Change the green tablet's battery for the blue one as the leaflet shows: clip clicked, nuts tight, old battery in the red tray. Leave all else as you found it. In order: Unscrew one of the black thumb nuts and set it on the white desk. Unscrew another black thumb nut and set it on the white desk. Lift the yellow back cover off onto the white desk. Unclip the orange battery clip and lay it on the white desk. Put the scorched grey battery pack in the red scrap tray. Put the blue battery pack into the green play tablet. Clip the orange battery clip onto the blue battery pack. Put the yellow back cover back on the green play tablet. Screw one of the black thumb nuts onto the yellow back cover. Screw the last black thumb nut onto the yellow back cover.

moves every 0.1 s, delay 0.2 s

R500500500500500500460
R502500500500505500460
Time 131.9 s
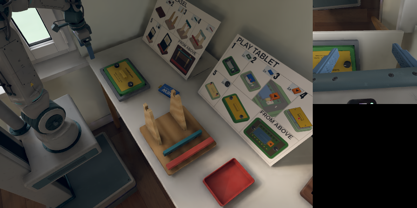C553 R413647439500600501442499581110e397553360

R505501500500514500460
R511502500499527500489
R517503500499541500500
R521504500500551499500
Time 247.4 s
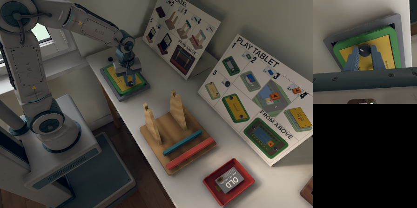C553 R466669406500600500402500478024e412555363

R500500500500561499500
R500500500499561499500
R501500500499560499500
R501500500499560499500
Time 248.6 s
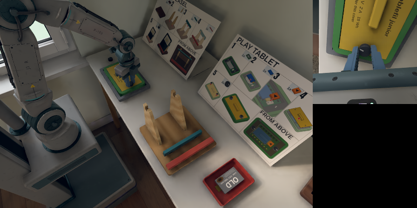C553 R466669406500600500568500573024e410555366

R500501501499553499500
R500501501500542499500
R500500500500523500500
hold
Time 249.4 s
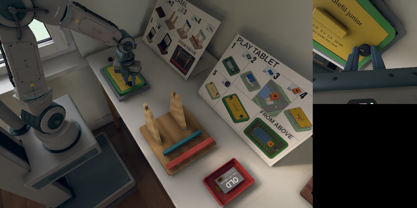C553 R466669406500600499598500481024e409556369

R500500500501486500500
R500500500501468500500
R500500500500453500500
R500500500500445500500
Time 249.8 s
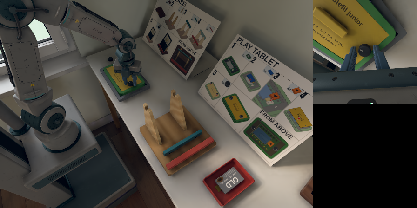C553 R466669406500600500599500488034e409556369

R500500500500441501500
R500500499500439501500
R500500500500439501500
R500500500500439501500
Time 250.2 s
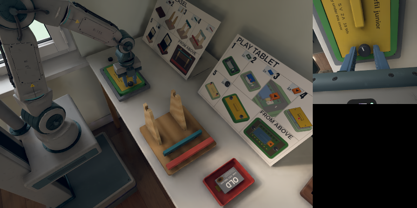C553 R466669406500600500583500556034e410556367

R500500500500439500500
R500500500500439500500
R500500499500440501500
R500500500500440501500
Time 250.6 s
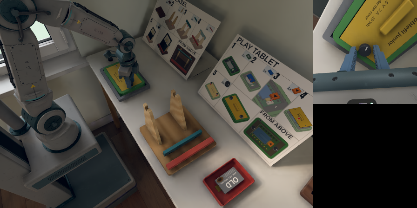C553 R466669406500600500512500599034e411556366

R500500500500439501500
R500500500500439500500
R500500500500439500500
R500500500501439501500
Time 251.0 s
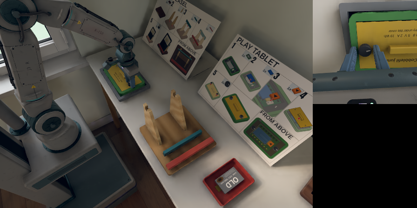C553 R466669406500600499426500567034e412556365

R500500500500440501500
R500500499500440501500
R500500500500439500500
R500500500501439500500
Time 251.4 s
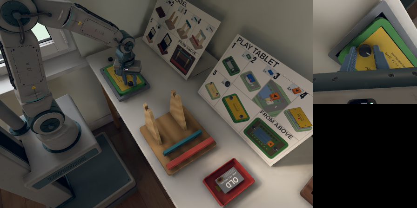C553 R466669406500600500400500500034e412556364

R500500500500439500500
R500500499500440501500
R500500500500444501500
R500500500500451500500
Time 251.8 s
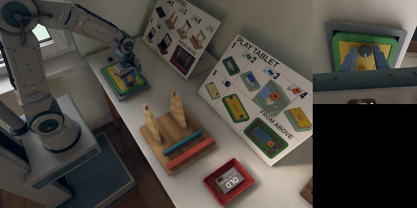C553 R466670406500600500434500425034e413556363

R500499500500468500500
R500500500500486500500
hold
R500500500
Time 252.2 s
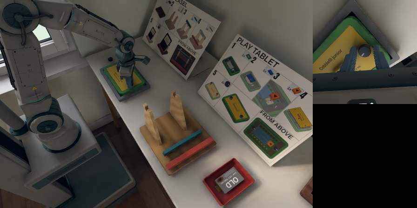C553 R466669406500600499494499400034e414556362

hold
hold
R500500500500500500466
R500500500501503500500
R500500500501517500500
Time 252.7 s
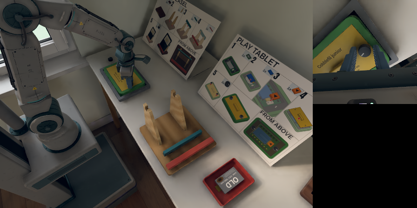C553 R466669406500600499497499400034e414556362

R500500500500535500500
R500500500500549500500
R500500500500557500500
R500500500500560500500
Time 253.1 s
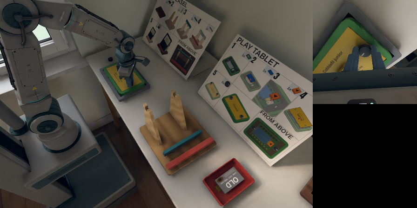C553 R466669406500600500474500403024e414556362

R500500500499561499500
R500500500499561499500
R500500500500560500500
R500500500500560500500
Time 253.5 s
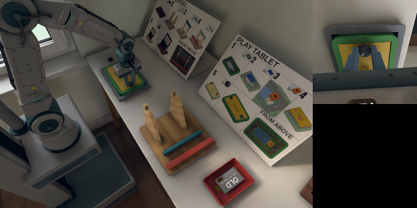C553 R466669406500600500412500453024e413555363

R501500500500561499500
R501500500500561499500
R501500500500561499500
R500500500499561499500
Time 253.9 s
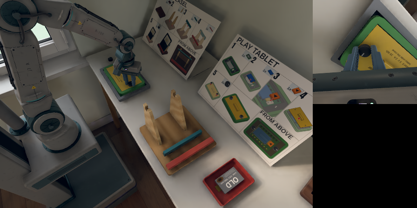C553 R466669406500600500406500534024e412556364

R500500500499561500500
R500500500499560500500
R500500500499560499500
R500501500499561499500
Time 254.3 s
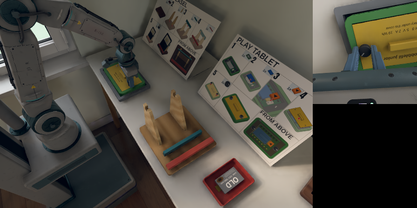C553 R466669406500600500464500593024e411556365

R500501500499561499500
R500501500500561500500
R500501500500561500500e496500507
R500501500499561500500
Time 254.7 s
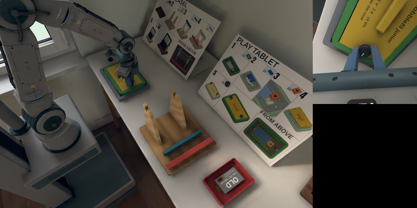C553 R466669406500600500546500589024e410556366

R500501499499560500500
R500501499500555500500
R500501499500546500500
R500501500500528500500
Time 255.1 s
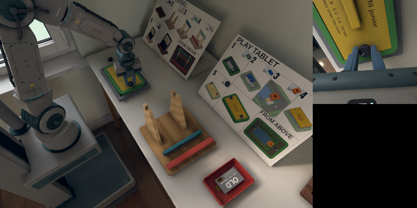C553 R466670407500600500597500525024e409556368

R499501500500512500500
hold
hold
R500500500500499500510
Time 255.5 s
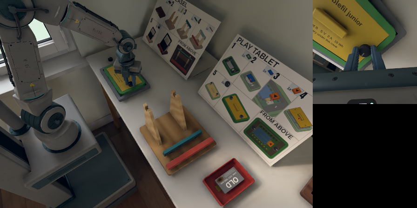C553 R466670406500600500598500481024e409556369

hold
hold
hold
R500500500500497500500
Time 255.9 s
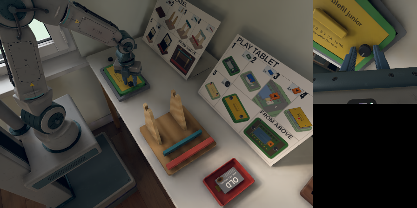C553 R466670406500600500598500481034e409556369

R500500500500482500500
R500500500500465500500
R500500499500451500500
R500500500500443500500
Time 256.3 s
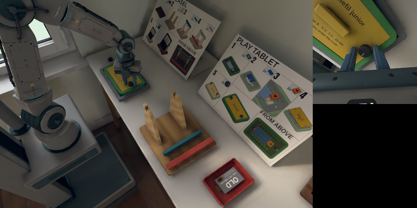C553 R466670406500600500600500504034e409556368

R500500500500440501500
R500500500500439501500
R500500500500439501500
R500500500500439500500
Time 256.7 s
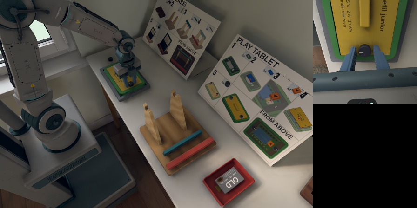C553 R466670406500600500573500568034e410556367

R500500500500440500500
R500500499500440500500
R500500499500439501500
R500500500500439501500
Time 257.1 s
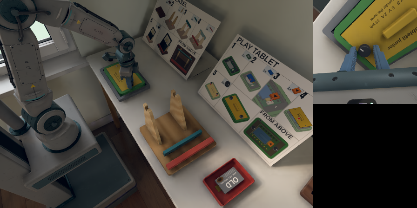C553 R466670406500600500498500600034e411555366

R500500500500439501500
R500500500500440500500
R500500500500440500500
R500500500500439500500
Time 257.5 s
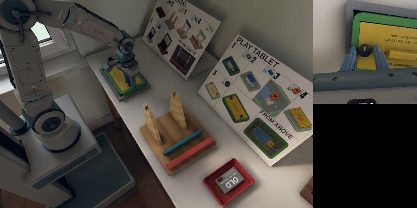C553 R466670406500600500423500564034e412555365

R500500500500439501500
R500500500500439501500
R500500500500440501500
R500500500501440500500
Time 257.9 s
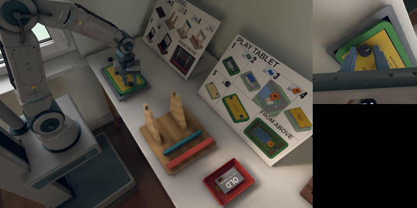C553 R466670406500600500401500485034e412555364

R500500500501439500500
R500500500500440500500
R500500500500445500500
R500500500500454500500
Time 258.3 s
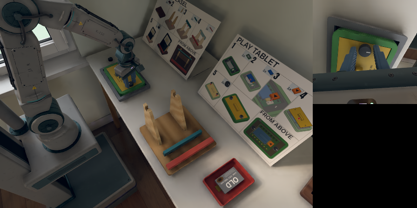C553 R466670406500600500446500416034e413555363

R500500499500471500500
hold
hold
hold
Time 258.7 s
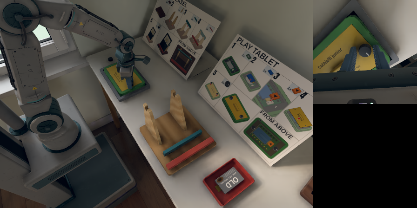C553 R466670406500600500497500400034e414555362

R500500500500500500466
R500500500500503501500
R500500500500518500500
R500500500500534500500
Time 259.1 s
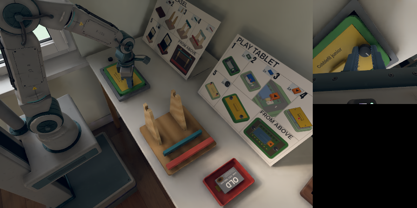C553 R466670406500600500496500400024e414555362

R500500500500548500500
R500500500500555500500
R500499500500559500500
R500499500500560500500
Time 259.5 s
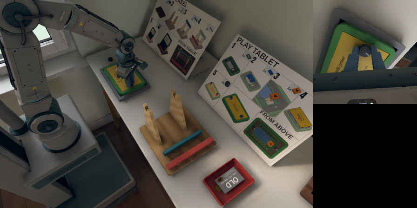C553 R466670406500600500440500420024e414555363

R500499500499560500500
R500499500499559500500
R500499500499559500500
R500499500500557500500
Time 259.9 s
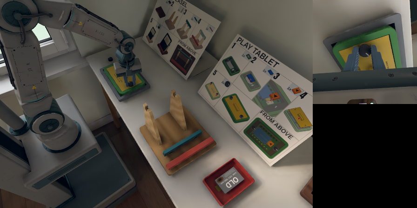C553 R466670406500600500402500480024e413555363

R500500500500544500500
R500500500500482500500
hold
hold
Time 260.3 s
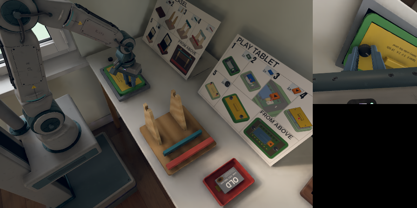C553 R466670406499600500410499544024e412555364

hold
hold
R500500500500518499500
R500500500500537499500
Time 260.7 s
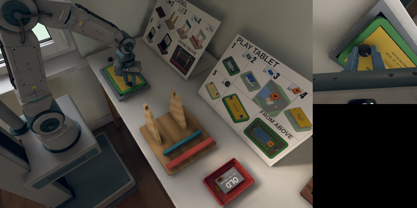C553 R466670406499600500401499514024e413555364

R500500500499552499500
R500500500499558499500
R500500500499561499500
R500500500499562499500
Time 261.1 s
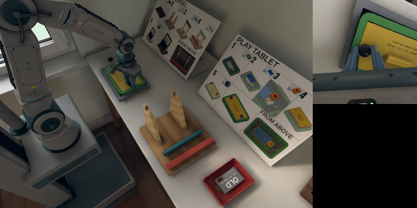C553 R466670406500600500422500562024e412555364

R500500500499562499500
R500500500499562499500
R500499500499562499500
R500499500500562500500
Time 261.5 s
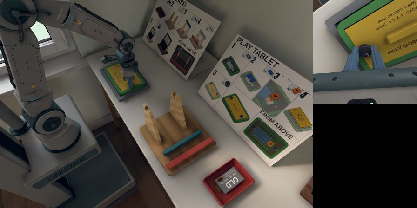C553 R466670406500600500496500600024e411555365

R500500499500562500500
R500500499500562500500
R500499500499562499500
R500499500499561499500
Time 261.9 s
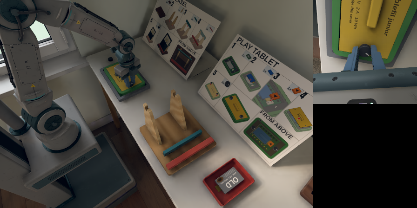C553 R466670406500600500574500568024e410556367

R501499500500557499500
R500500500500500500500
hold
hold
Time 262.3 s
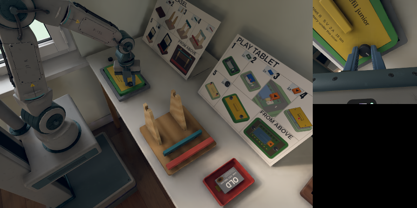C553 R466670406500600500600500497025e409556368

hold
hold
R499500500500499500514
hold
hold
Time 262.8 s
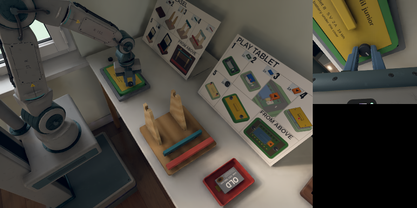C553 R466670406500600499598500521024e410556368

R500495500
R500488500500499500500
R496483508500488500500
R489482520500471500500
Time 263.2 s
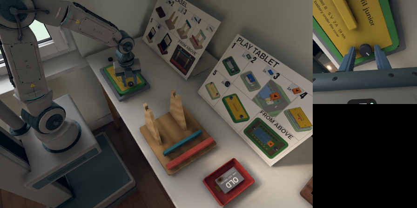C553 R465669406500600499598500522038e409555367

R482487532500456500500
R477494539500448501500
R476499541500444501500
R476500541500442501500
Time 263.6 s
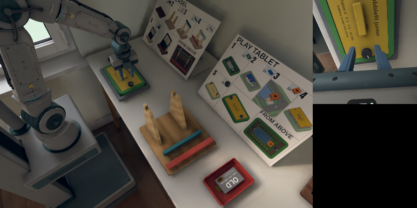C553 R461663413501600499584500554038e407555365

R476500539501442501500
R477500538501442501500
R478500538500442501500
R478500538500442500500
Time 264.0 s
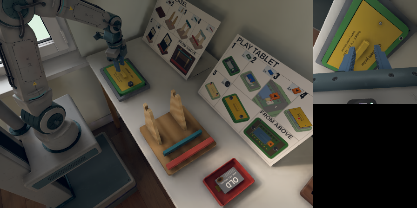C553 R451663429500600500521500598038e407556370

R477500539500442501500
R476500539500442501500
R476505539501444501500
R477513537501448500500
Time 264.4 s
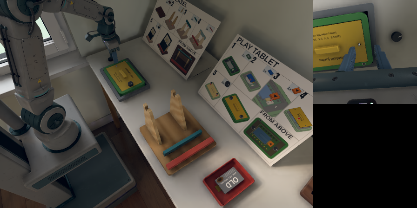C553 R440662446500600499435500576038e409559379

R483518528500458500500
R491520516500471500500
R497515506500484501500
R500508501
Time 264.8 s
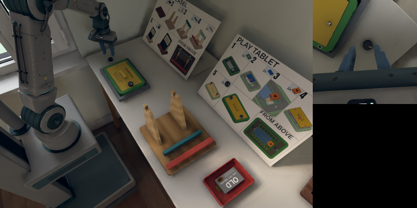C553 R432667458500600500403500524038e412562386

R500502501501498500500
hold
hold
R501506500
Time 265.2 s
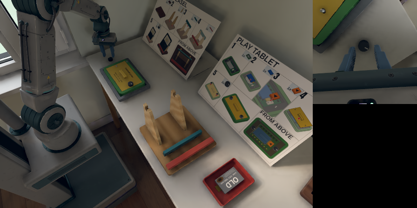C553 R431671460500600500400500510038e414564389

R502512500
R502516500
R501514500
R500509499
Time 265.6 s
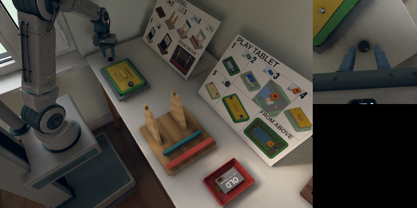C553 R432673460500600500400500510038e414564390

hold
R500500500
hold
hold
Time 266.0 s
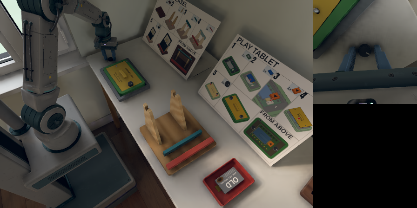C553 R432677460500600500400500510038e415566392

R500500500500500500462
hold
hold
hold
R500496500500499500500
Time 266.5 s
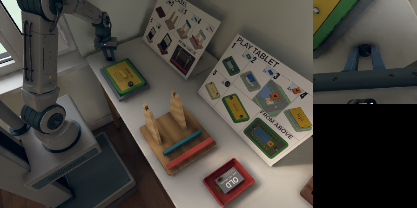C553 R432677460500600500400500510024e415566392

R500491500500497500500
R501485499500487500500
R501482498500473500500
R502481496500459500500
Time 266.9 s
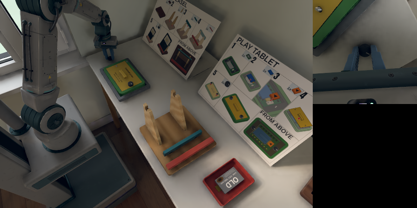C553 R432675460500600500400500507024e415565391

R503480495500449500500
R505481492499444500500
R507484489499443500500
R508488486500443501500
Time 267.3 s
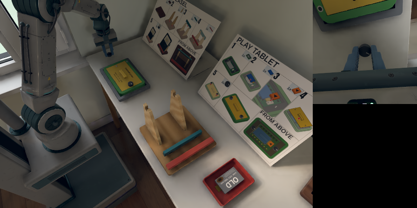C553 R433667459500600500414500449024e416563386

R509491484500443501500
R510494483500443500500
R510497483500442500500
R510499482500442500500
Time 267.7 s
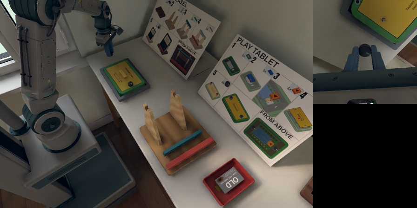C553 R436662453500600500476500403024e419561379

R511500481500443501500
R511499481500445501500e502497486
R511500481500448500500
R509500484500457500500
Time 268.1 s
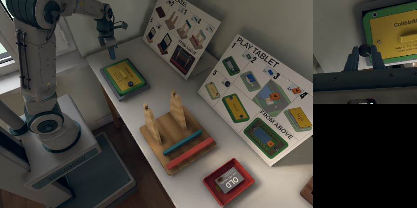C553 R441662446500600500553500415024e421560373

R507501486500469500500
R505501491500482500500
R502501496
hold
